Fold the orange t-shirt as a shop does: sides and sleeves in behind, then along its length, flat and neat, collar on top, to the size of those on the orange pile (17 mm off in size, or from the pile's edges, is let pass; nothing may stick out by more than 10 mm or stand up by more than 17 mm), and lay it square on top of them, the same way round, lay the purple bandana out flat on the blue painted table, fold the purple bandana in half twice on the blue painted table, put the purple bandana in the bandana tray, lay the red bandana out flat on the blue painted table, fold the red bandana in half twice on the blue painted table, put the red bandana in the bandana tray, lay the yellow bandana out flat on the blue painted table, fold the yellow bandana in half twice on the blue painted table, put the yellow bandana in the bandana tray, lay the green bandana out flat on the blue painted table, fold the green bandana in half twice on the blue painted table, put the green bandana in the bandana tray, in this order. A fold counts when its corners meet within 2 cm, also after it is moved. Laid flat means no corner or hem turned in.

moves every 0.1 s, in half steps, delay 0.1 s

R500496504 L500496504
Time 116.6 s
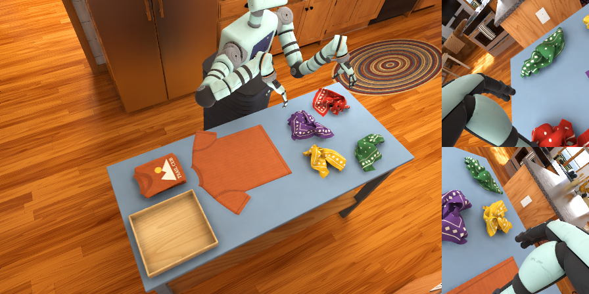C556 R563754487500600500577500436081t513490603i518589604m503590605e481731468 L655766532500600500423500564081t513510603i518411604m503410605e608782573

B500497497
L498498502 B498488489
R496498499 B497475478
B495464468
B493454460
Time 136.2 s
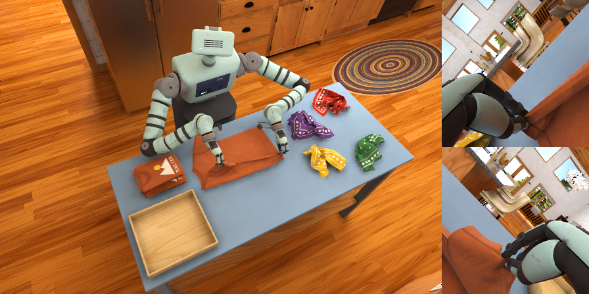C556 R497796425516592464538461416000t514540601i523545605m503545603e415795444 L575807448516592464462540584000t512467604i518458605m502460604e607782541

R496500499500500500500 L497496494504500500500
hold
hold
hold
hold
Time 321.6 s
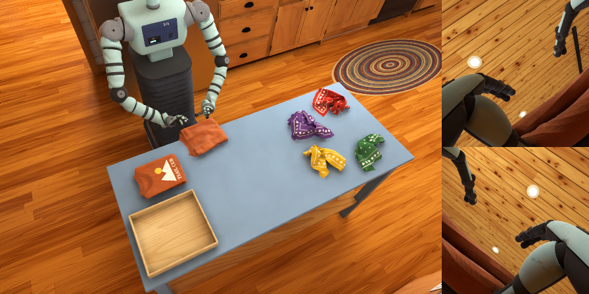C556 R455808486567503426510401505081t512490603i518589604m503590605e367782518 L483808500518502402511599504081t513510603i517411604m503410605e500794604

R499496494507500495500 L506496497501498510500
R499496492507500495500 L505494495501500508500
R501496492508500497500 L505494495501500508500
R501496492506500497500e497508508 L507496495501500508500
R501494492505502495500e494514515 L505496495501500508500
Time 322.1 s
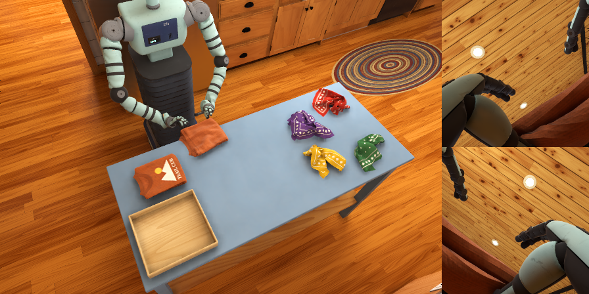C556 R455808483568505427506400498081t512490603i518589604m503590605e367783518 L485808498518505402502600506081t513510603i517411604m503410605e499795603

R499496494505502495500e496512513 L503496496501500506500
R500496496506500497500 L503496496500500504500
R500496498e499506506 L504496498500500504500
R500496498e499506508
hold
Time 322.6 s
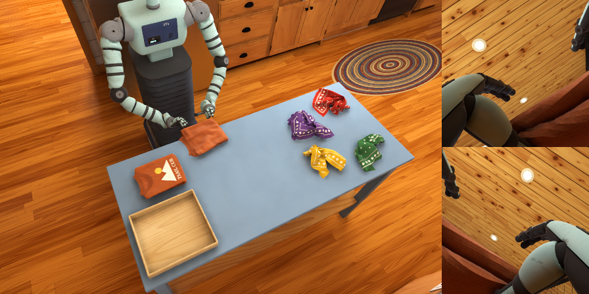C556 R455808482567507426504400494081t512490603i518589604m503590605e366785521 L486808497518507402497600506081t513510603i517411604m503410605e499794603

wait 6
Lt501501499
hold
hold
Lt500500501
Lt499500501
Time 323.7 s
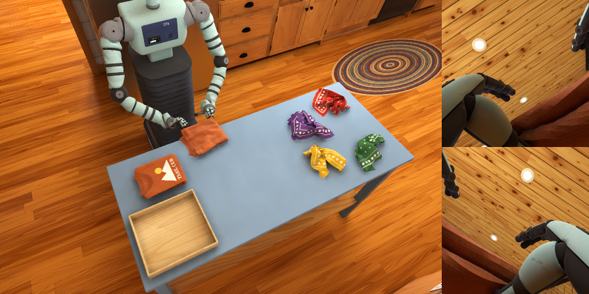C556 R455808481567507426504400494081t512490603i518589604m503590605e365786521 L486808497518507402497600506081t514511602i517411604m503410605e499794603

hold
hold
hold
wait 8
L500494500
R500494502502500500500
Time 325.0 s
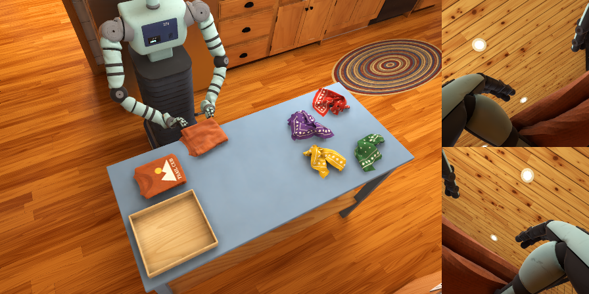C556 R455808481567507426504400494081t512490603i518589604m503590605e365786521 L486808497518507402497600506081t513511603i517411604m503410605e499794603

R500490502 L498490500502500502500
R498486502502500500500 L498488502
R498486502502500500500 L500486502
R498486500502500500500 L500486500502500502500
R500488500502500502500 L500488500
